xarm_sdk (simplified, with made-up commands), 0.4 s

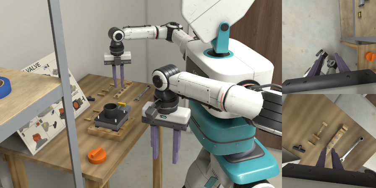R 338 -510 61, 0 0 -100, -99 16 0, 21. L 330 230 168, 0 0 -100, 81 -59 0, 50. Base. Camera 583 1008 804, -20 -86 -46, -97 24 -2
right.set_servo_cartesian([338.5, -510.4, 61.2, 180.0, -0.1, -99.1])
right.set_gripper_position(138)
left.set_servo_cartesian([329.9, 230.0, 168.3, 179.9, 0.3, 54.2])
left.set_gripper_position(329)
base.move(0.0, 0.0, 0.0)

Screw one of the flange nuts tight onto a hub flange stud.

right.set_servo_cartesian([338.3, -511.4, 29.6, 179.9, -0.1, -97.8])
base.move(0.0, -0.1, 0.0)
